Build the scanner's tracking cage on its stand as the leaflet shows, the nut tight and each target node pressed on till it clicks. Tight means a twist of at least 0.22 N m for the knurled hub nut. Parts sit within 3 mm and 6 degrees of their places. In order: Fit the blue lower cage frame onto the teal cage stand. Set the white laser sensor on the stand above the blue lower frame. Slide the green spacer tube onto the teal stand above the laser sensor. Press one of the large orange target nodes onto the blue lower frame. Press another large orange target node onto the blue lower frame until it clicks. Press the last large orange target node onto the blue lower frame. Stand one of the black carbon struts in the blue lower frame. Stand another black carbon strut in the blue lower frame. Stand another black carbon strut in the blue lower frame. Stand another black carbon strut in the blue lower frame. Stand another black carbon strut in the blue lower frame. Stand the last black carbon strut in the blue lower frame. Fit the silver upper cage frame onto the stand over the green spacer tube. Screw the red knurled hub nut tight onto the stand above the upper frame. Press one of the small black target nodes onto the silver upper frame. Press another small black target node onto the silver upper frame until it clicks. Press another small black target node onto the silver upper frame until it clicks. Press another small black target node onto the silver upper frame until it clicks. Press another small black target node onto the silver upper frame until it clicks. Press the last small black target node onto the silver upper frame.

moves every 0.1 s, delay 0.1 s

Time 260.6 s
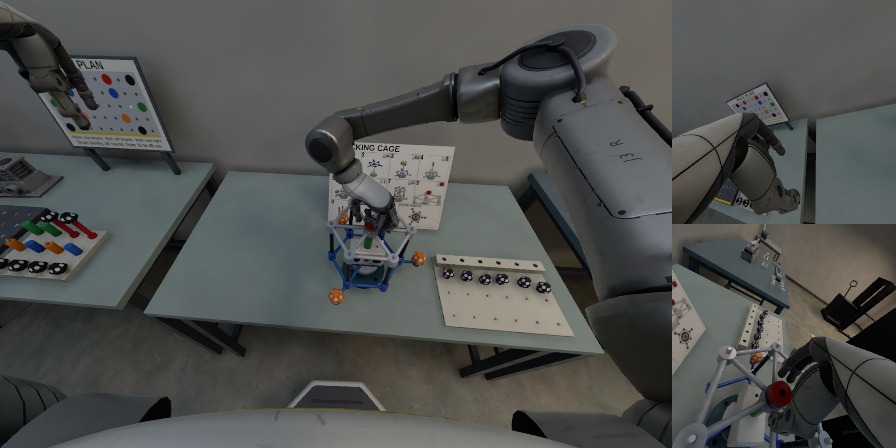C550 R524615348501600500589499455050t513518634i526583635m507584635r489544570e571530333 L401544347500600500546500411035t513484634i516413636m507453580r489457571e354515258

hold
hold
hold
R501498499
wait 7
R502491498t500502500i500497500m500498500e498487498
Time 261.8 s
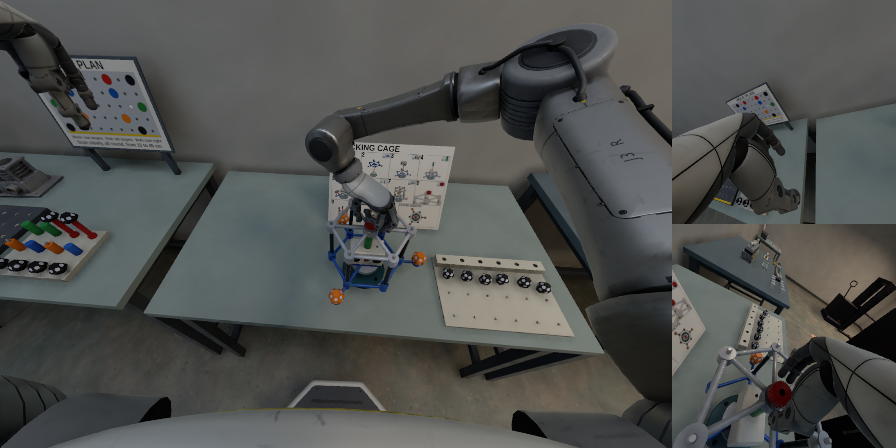C550 R524614348501600500589499455049t513518634i526583635m507583635r489543571e571530333 L401544347500600500546500411035t513484634i516413636m507453580r489457571e354515258

R504482498500499500500t500505499i500499500e497476496
R510473498500498500500t501515498i499494500m500493499r500500498e504474494
R518471496500496500500t500501500i500499500m500499500r500500501e515477492
R532478495500493500500r500500501
R543489494500491500500t499493501r500500501
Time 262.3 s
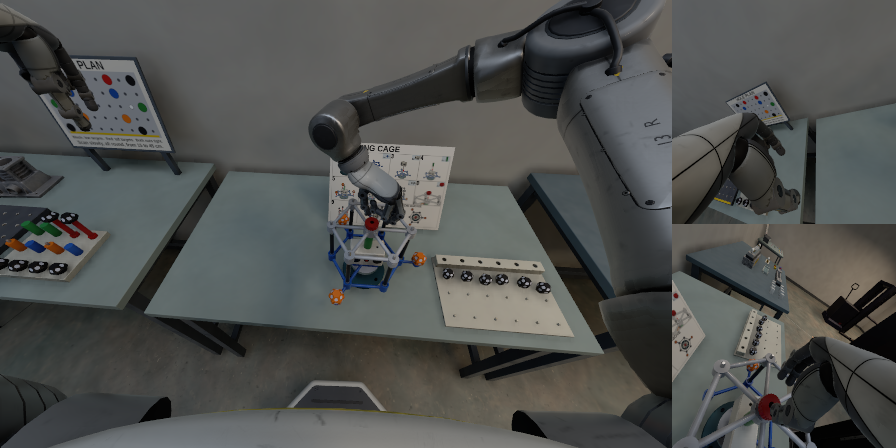C550 R530604347501600500591499459037t515526634i525580635m507579635r489543571e578518329 L401544347500600500546500411035t513484634i516413636m507453580r489457571e355515258

R551501493500489500500
R553509492500488500500
R554515492499488500500
R553518492499488499500e537501485
R552520492500488499500
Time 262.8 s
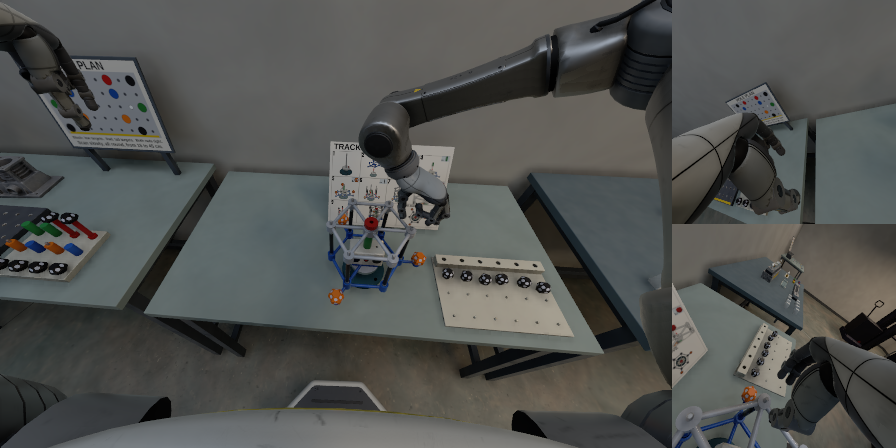C550 R555607344500600500598500478043t514521634i526581635m507581635r489543571e599516321 L401544347500600500546500411035t513484634i516413636m507453580r489457571e354515258

R552520491500488499500
R552520492500489500500
R553520492500489500500
R553521492500488499500
R552521492501488499500
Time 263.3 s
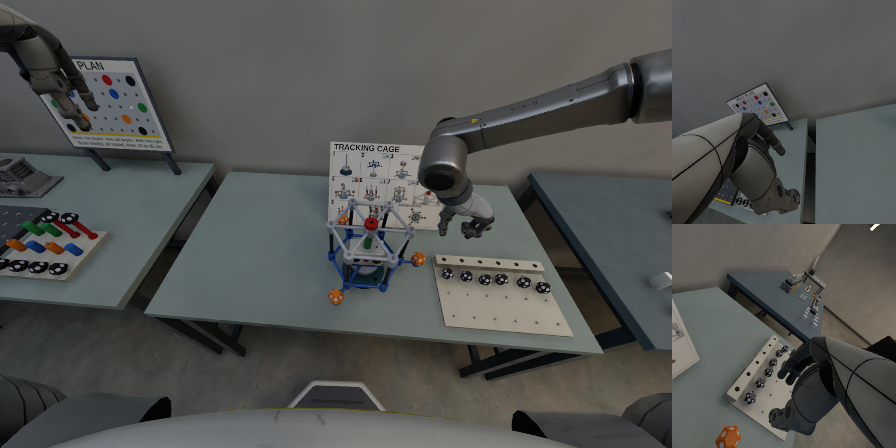C550 R582618340500600499600500499043t514521634i526581635m507581635r489543571e619519309 L401544347500600500546500411035t513484634i516413636m507453580r489457571e354515258

R552520492501488500500
R552520492500489500500
R552520492500489500500
R552520492501488499500
R552520492501488499500
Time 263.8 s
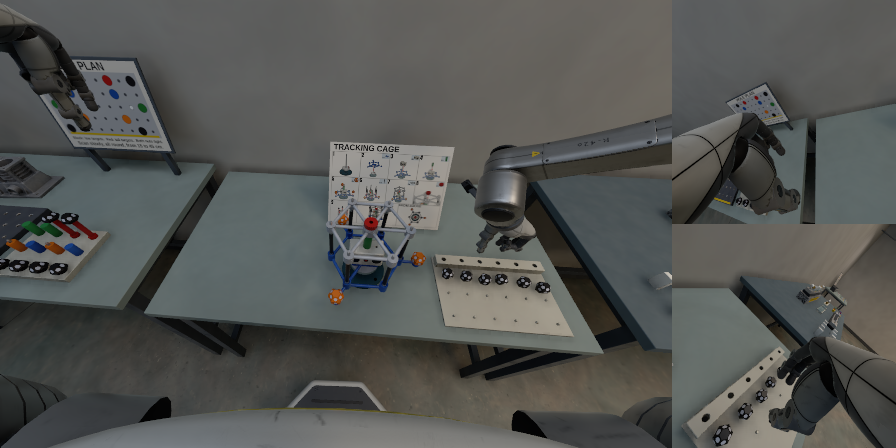C550 R609630337500600499598500521043t514521634i526581635m507581635r489543571e636522292 L401544347500600500546500411035t513484634i516413636m507453580r489457571e354515258

R552520492501488500500
R552520493501489500500
R552520493501489500500
R550520493501489500500
R548520493501489500500e514511473
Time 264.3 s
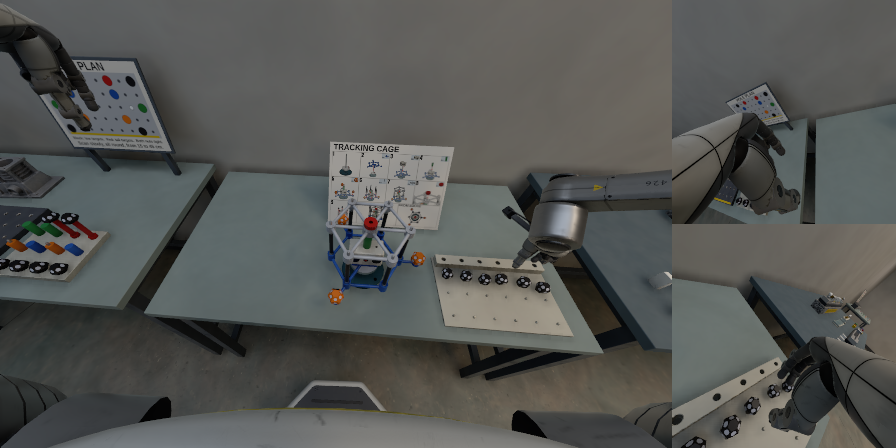C550 R635641333500600499591500541043t514521634i526581635m507581635r489543571e646526275 L401544347500600500546500411035t513484634i516413636m507453580r489457571e354515259

R545521494501490499500e511513479
R542522494501491499500
R536523495501492500500
R530523496501493500500
R519519498501496500500
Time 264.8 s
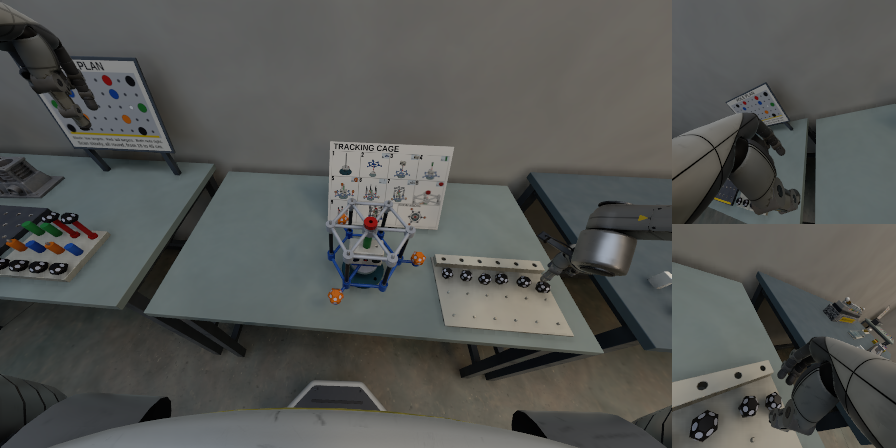C550 R656652330500600499583500556043t514521634i526581635m507581635r489543571e649531269 L401544347500600500546500411035t513484634i516413636m507453580r489457571e354515259

R509513499501498500500
R503507500
R501503499
R499501500
hold
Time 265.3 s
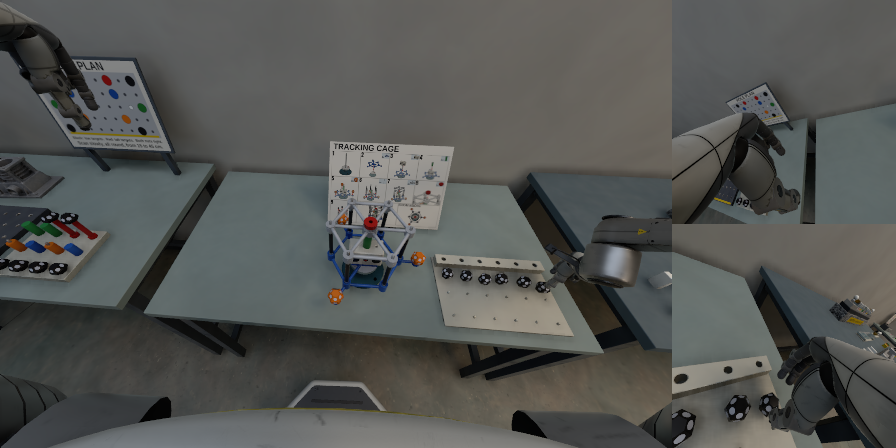C550 R660658330500600500581500559043t514521634i526581635m507581635r489543571e649534270 L401544347500600500546500411035t513484634i516413636m507453580r489457571e354515259

hold
R500499499
hold
hold
R499498499
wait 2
R499499499
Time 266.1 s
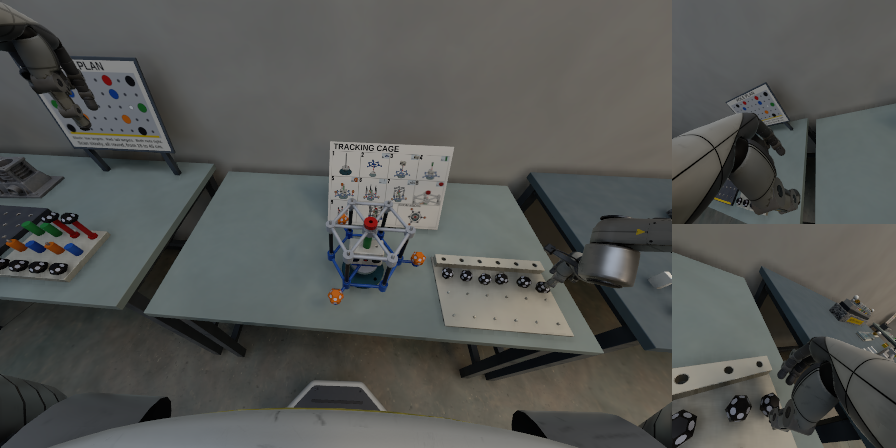C550 R660658330500600500581500558043t514521634i526581635m507581635r489543571e649534270 L401544347500600500546500411035t513484634i516413636m507453580r489457571e354515259

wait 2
R499506499
R499513498
R500518498
R500519499
R499516499
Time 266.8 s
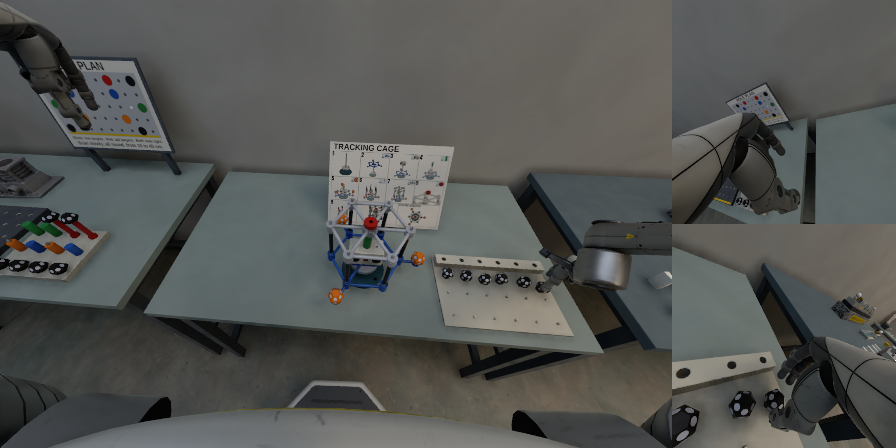C550 R660664330500600500581500558043t514521634i526581635m507581635r489543571e649539274 L401544347500600500546500411035t513484634i516413636m507453580r489457571e354515259

R499510499
R500504499
R499502498
hold
hold
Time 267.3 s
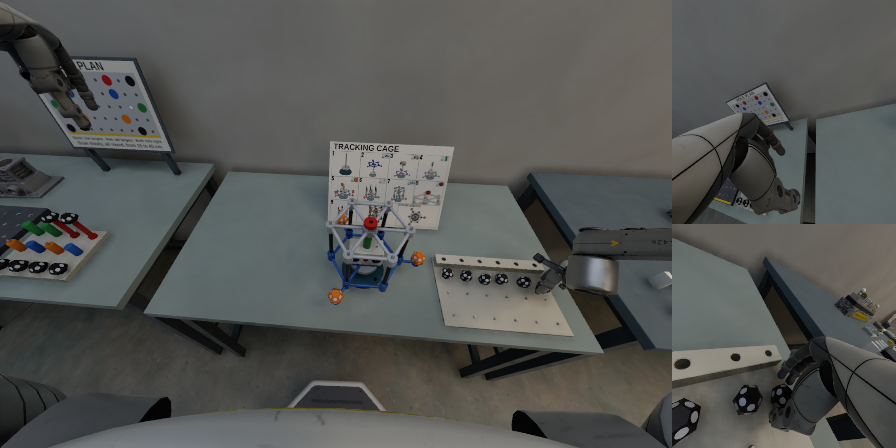C550 R660668330500600500581500558043t514521634i526581635m507581635r489543571e648541275 L401544347500600500546500411035t513484634i516413636m507453580r489457571e354515259

hold
Rt501504500i500498500m500497500
Rt501506500i500496500m500495500
R500499499
Rt501504500i500496500m500495500
Rt501504500i500496500m500495500
Rm500495500
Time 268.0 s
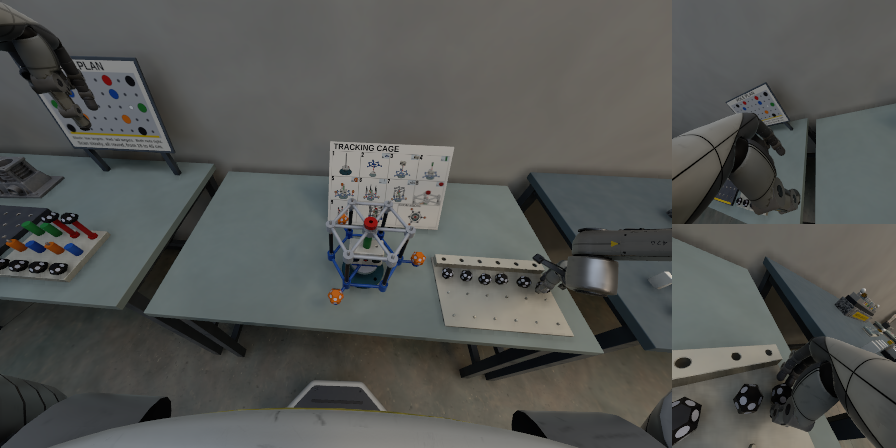C550 R660668330500600500581500558031t515527634i526576635m507574635r489543571e648541275 L401544347500600500546500411035t513484634i516413636m507453580r489457571e354515259

Rt500501500i500496500m500498500
Rt500499500m500501500
Ri500496501
Ri500496501
Ri500495500
